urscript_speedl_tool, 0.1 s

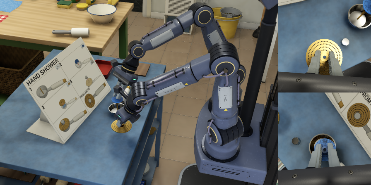R -86 938 1268, -38 88 -30, -63 0 78, 12. L -60 944 1091, -34 89 32, 68 0 73, 17. Base. Camera 1030, 1 59 81, 100 -1 0

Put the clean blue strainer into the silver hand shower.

speedl(in_tool([0.005, -0.017, 0.046, 0.05, -0.01, -0.07]), a=5) # right
rq_move(255) # right
speedl(in_tool([0.000, 0.000, 0.000, 0.00, 0.00, 0.00]), a=5) # left
rq_move(255) # left
set_base([0.000, 0.000, 0.00])
